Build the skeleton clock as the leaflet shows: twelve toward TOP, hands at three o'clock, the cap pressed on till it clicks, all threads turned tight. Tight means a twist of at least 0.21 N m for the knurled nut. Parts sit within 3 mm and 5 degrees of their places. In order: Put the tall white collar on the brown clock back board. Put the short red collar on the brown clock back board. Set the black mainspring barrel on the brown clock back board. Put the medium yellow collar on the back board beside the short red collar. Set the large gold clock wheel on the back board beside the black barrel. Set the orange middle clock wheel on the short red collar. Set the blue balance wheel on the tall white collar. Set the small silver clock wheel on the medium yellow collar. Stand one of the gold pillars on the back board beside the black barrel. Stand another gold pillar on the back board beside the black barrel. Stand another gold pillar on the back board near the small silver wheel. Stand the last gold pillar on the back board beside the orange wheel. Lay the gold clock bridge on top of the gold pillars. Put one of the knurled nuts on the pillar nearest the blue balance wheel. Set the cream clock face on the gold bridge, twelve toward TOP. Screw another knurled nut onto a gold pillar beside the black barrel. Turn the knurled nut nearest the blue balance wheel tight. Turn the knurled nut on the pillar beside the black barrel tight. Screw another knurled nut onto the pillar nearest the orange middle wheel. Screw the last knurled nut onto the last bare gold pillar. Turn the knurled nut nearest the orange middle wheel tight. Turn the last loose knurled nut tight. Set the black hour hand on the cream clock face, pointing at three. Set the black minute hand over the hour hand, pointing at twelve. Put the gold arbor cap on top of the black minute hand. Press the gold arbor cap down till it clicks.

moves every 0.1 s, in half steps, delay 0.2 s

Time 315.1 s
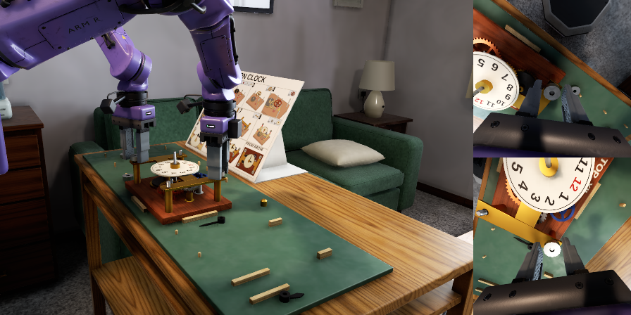C517 R491572455500600499529501596036e478480381 L441572479500600500411500545036e387460507

hold
hold
hold
hold
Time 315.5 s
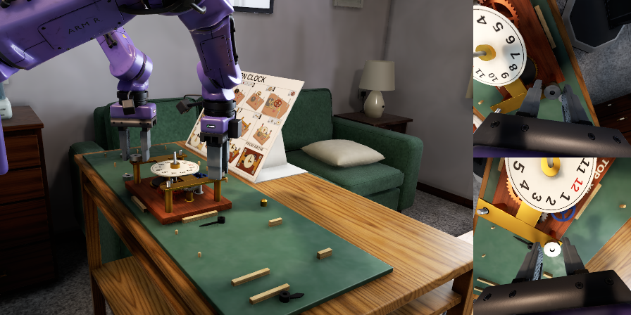C517 R491572455500600499529501596036e478480381 L441572479500600500400500505036e388456499

R499502498500500500464 L499502498500500500463
hold
hold
hold
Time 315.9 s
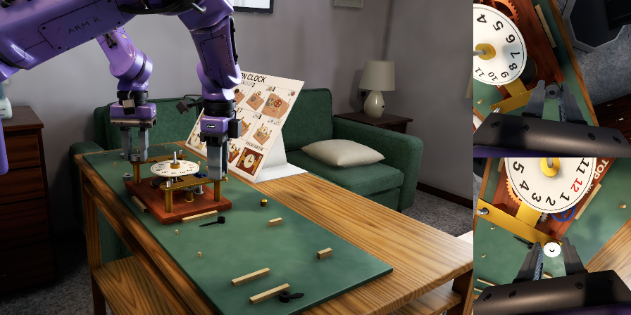C517 R491572455500600499529501596027e478480381 L441572479500600500400500505026e388456499

R500502500500508500500 L500502500500508500500
R500502500500540500500 L499502498500544500500
R500502500500580500500e493488504 L499502498500584500500e490520548
R500502500500610500500 L499502498500616500500
R500502500500624500500 L499502498500630500500e487540574
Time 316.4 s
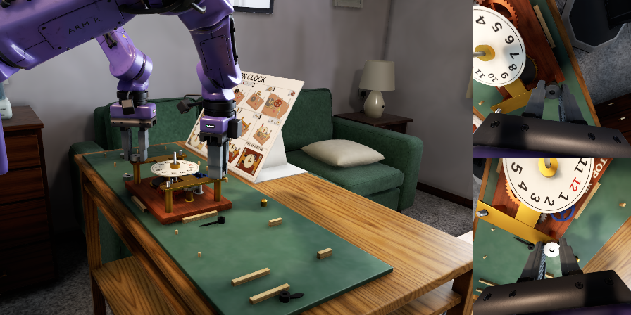C517 R491572455500600499539501592027e478480381 L441572479500600500401500516026e387457502

R500502500500628500500 L499502498500636500500
R500502500500628500500 L499502498498636501500
R500502500500628500500 L499502498498636501500e488550564
R500502500500628500500e490484506 L499502498498636501500
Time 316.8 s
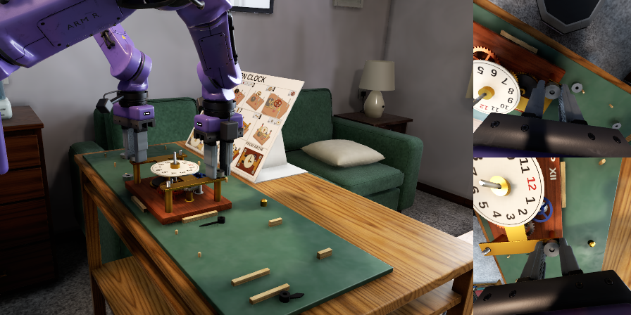C517 R491572455499600500589501547027e477478382 L441572479501600500436500577026e386464512

R500502500500630500500 L497502499498638501500
R500502500500630500500 L497502499500638500500e488552550
R500502500500630500500 L497502499500638500500
R500502500500628500500 L498502501500636500500e489550540
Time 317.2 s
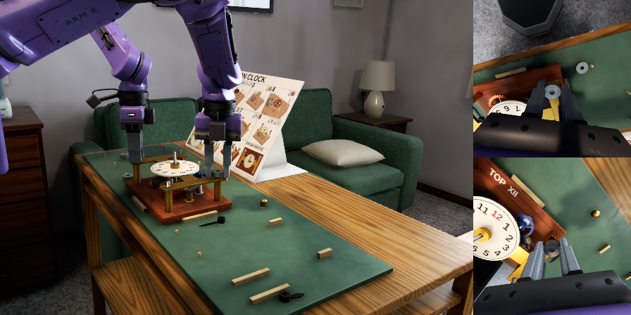C517 R491572455499600500597501476027e476476383 L441572479500600500507500600026e385472521

R500502500500628500500e486480511 L498502501498636501500
R500502500500626500500 L498502501500634500500
R500502500500614500500 L498502501500620500500e492542526
R500502500500600500500 L498502501500602500500
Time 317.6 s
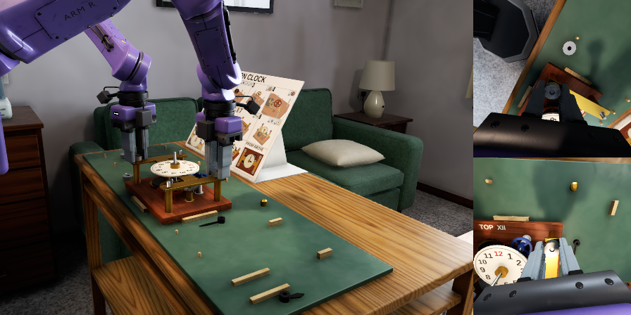C517 R491572455500600500557501418027e474474385 L441572479500600500575500567026e384481527

R500502500500588500500 L498502501500588500500
R500502500500582500500 L498502501500580500500
R500502500500570500500 L498502501501568502500e496520509
R500502500499558498500 L498502501501558502500
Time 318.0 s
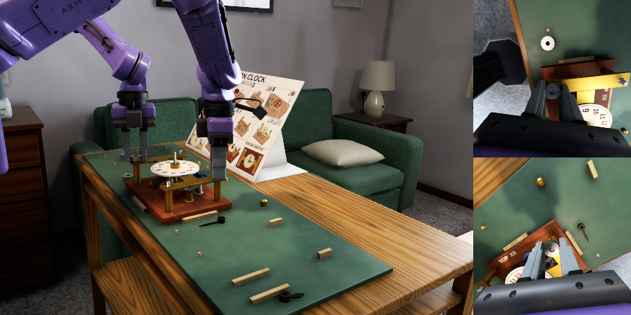C517 R491572455500600501509501400027e473472386 L441572479500600500598500520026e383485530

R500502500499548498500 L498502501500548500500
R500502500500544500500e489486509 L498502501500544500500
R500502500500544500500 L498502501500544500500
R500502500500544500500 L498502501500544500500
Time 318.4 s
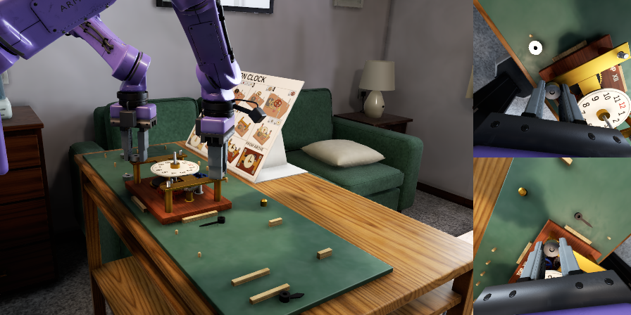C517 R491572455500600500471500404027e471471388 L441572479500600500598500481026e382489532

R500502500500544500500 L498502501500544500500e496510505
R500502500500542500500 L500502500500542500500
R500502500500534500500 L500502500500534500500
R500502500500500500500 L500502500500500500500
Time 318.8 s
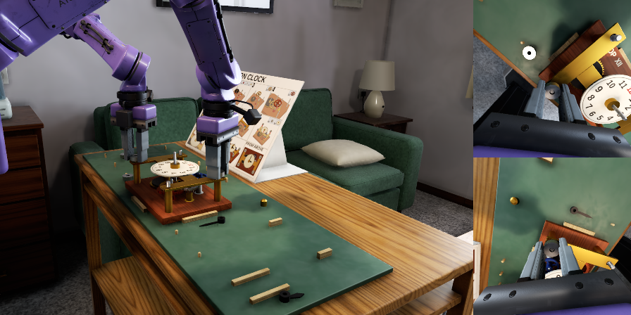C517 R491572455500600501449501414027e470470389 L441572479500600500591500458026e382491532

hold
hold
hold
hold
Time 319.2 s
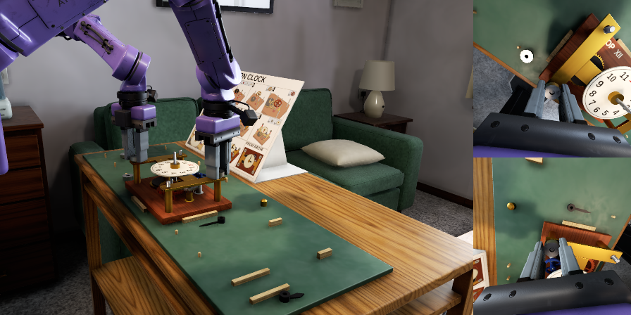C517 R491572455500600500445500417027e470470389 L441572479500600500589500454027e382491532

R498502501500500500500
R498502501500512500500
R500502500500524500500
R500502500500536500500
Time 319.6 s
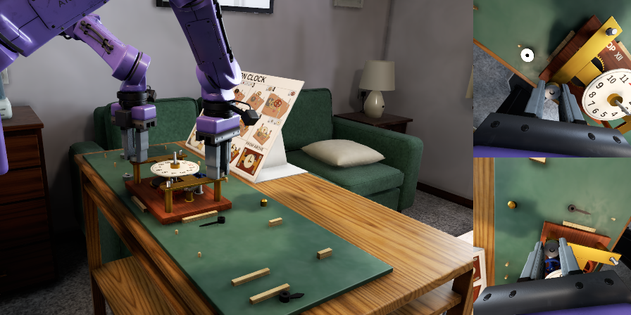C517 R491572455500600500446500416027e470470389 L441572479500600500589500455026e382490532

R500502500500540500500
R500502500500536500500
R500502500500526500500
R500502500500520500500
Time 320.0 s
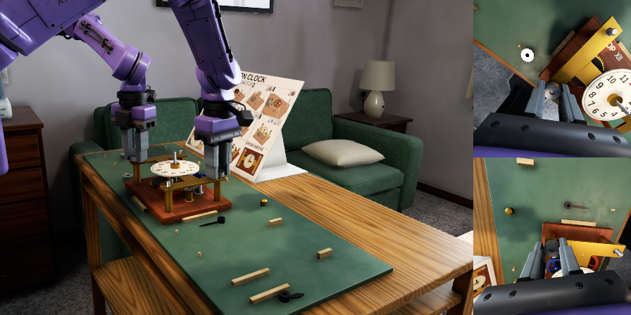C517 R491572455500600500430500429027e469469390 L441572479500600500590500456026e382490532

R500502500500516500500
R500502500500514500500
R500502500500516500500
R500502500500522500500
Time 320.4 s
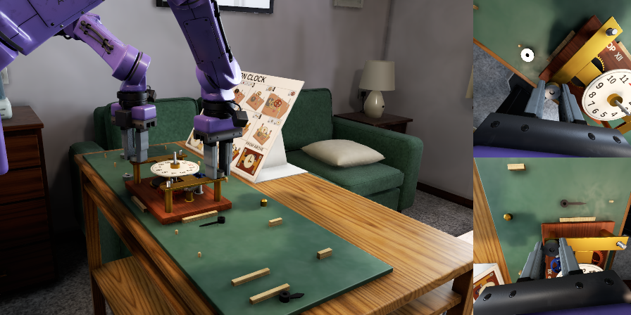C517 R491572455500600500423500436027e469469390 L441572479500600500590500456026e382490532

R500502500500532500500
R500502500500538500500
R500502500500540500500
R500502500500540500500e486486508
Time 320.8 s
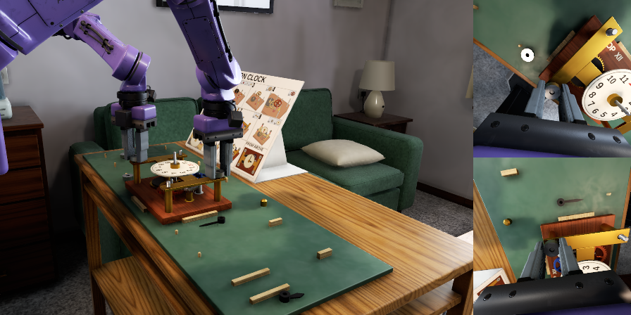C517 R491572455500600500414500448026e468468391 L441572479500600500590500456026e382490532

R500502500500540500500
R500502500500542500500
R500502500500542500500
R500502500500494500500
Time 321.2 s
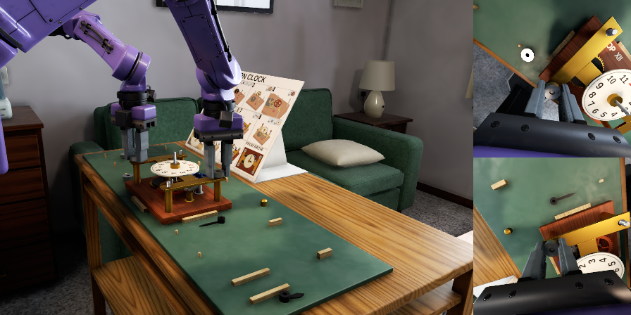C517 R491572455500600500406500465026e467468392 L441572479500600500590500456026e382490532

hold
hold
hold
hold
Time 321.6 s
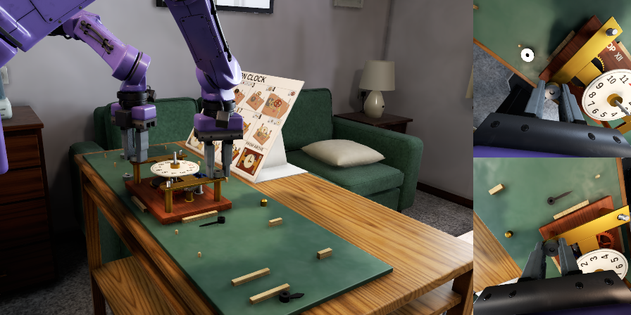C517 R491572455500600500405500468026e467467392 L441572479500600500590500456026e382490532

R500502500500496500515 L500502500500500500513
hold
hold
hold
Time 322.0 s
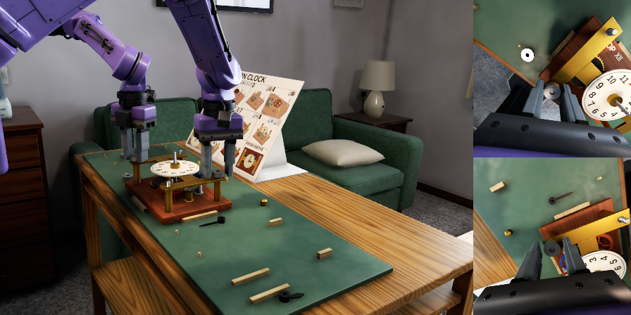C517 R491572455500600500406500466040e467467392 L441572479500600500590500456040e382490532

R498498501500498500500 L500498500
R495482503500492500500 L499482506500498500500
R486468508500480500500 L493466516500494500500
R469462519500454500500 L483466541500482500500
R451464530500430500500 L473478566500472500500
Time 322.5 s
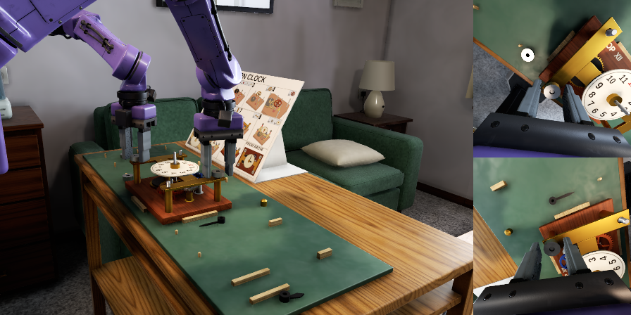C517 R491570455500600500407500464040e466466392 L441570480500600500590500456039e381489532

R438470540500410500500 L466500589500462500500e421500532
R432474549500398500500 L461518601500458500500e416516535
R427478549500392500500 L459532605501454502500e417524532
R425480550500390500500 L459540605501454502500e419530529
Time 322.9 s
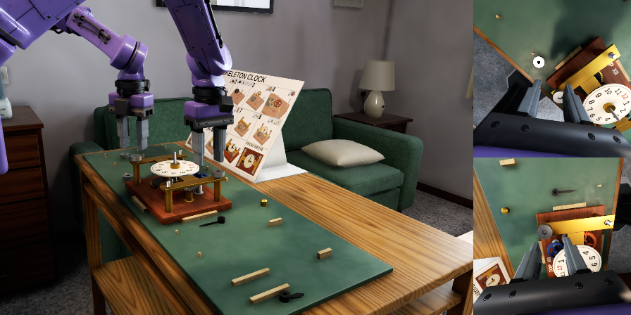C517 R483564460500600500428500431040e465465392 L437567490500600500596500471039e369488537

R424484549500388500500 L461542604501454502500
R425490550500388500500 L461542604500456500500
R425496550500388500500e486508534 L459542605500456500500
R425502550500388500500 L459542605500454500500
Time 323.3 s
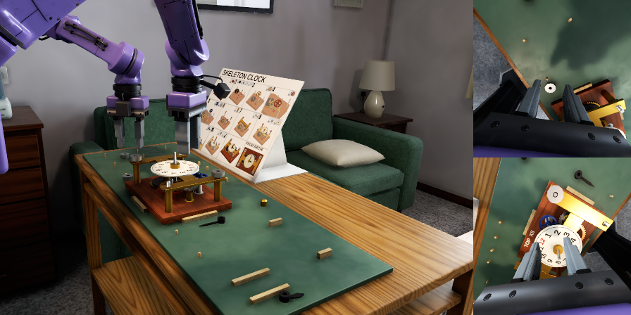C517 R471561468500600500482500402040e463466396 L430573507500600500600500497039e356494541

R425510550500388500500 L460542607501454502500
R424518549500388500500 L461540604503456501500
R425526550500390500500 L464538597503458501500
R425528550501390502500 L468534585500462500500
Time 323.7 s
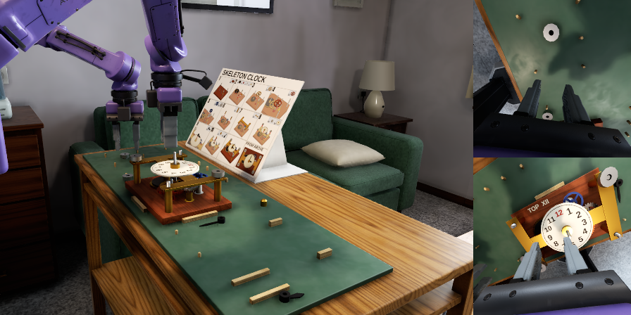C517 R459561476500600500544500410040e461469403 L424579525500600499598500522039e345498543

R425530550501390502500e481530549 L474528568500470500500
R426532548501390502500 L479520550500478500500e478516499
R428542547500394500500 L487514529e486512499
R433552544500400500500
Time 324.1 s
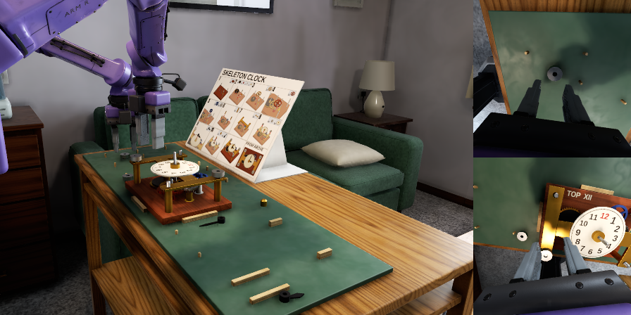C517 R446565485500600500588500453040e459475412 L418584538500600499591500542039e340501543

R441568538500414500500
R453578531503430501500 L501502502
R465582524503448501500
R477578516503462501500
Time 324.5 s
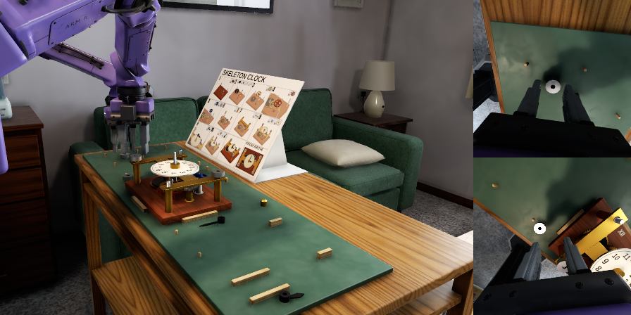C517 R437572491500600499600500501040e455481419 L417585541500600500589500545039e339502543

R486568508500476500500e503552517
R491556505
R497540502
R500528500e509522499
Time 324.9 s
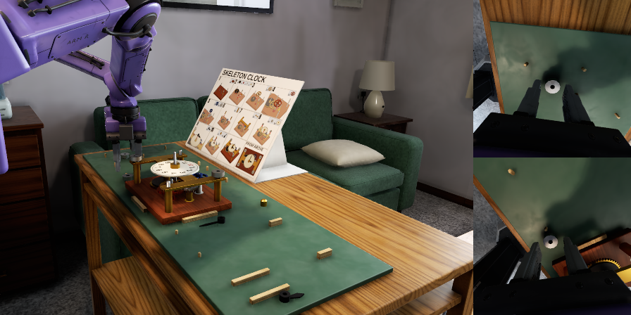C517 R432585494500600500597500526040e454490424 L417585541500600500589500545039e339502543

hold
hold
R500504500
hold
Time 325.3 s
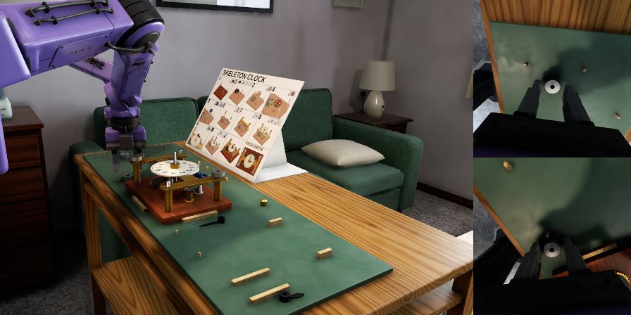C517 R432590494500600500596500528040e455496425 L417585541500600500589500545039e339502543

hold
R500502500500500500460
hold
hold
hold
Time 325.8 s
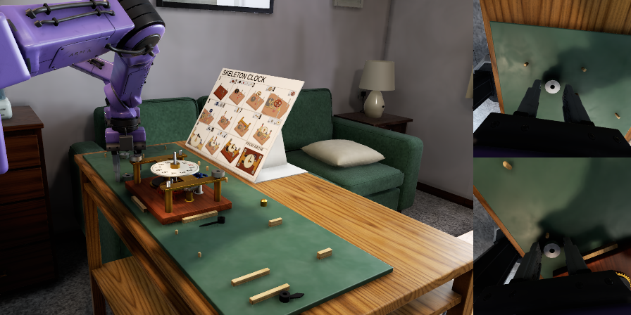C517 R432590494500600500596500528027e455496425 L417585541500600500589500545039e339502543

hold
R502488499 L500504500
R501468497500498500500 L502510499
R506442491500490500500 L502518499
R511420479500478500500 L500526500
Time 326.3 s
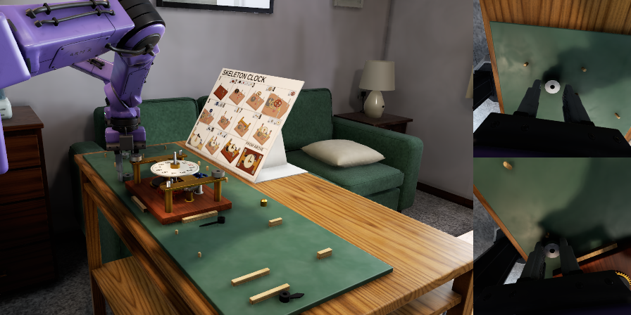C517 R432589494500600500596500528027e455495424 L417586541500600500589500545039e339502543

R518402468501464502500 L500528500
R525394457500452500500 L500522500
R535408443500434500500 L502514499
R546434425500416500500e541442421
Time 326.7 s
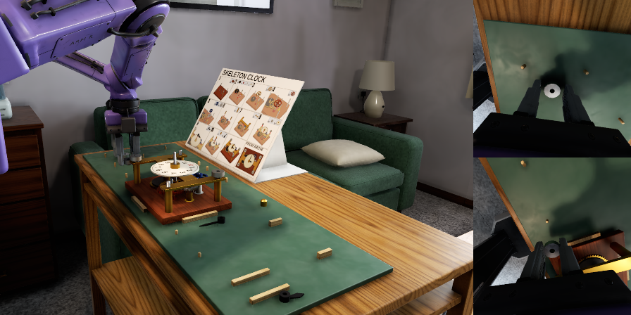C517 R434574490500600501590500543027e459485418 L417589541500600500589500545039e340503543

R554464413498402501500
R559486405498392501500
R561498401497388499500
R560504400497388499500
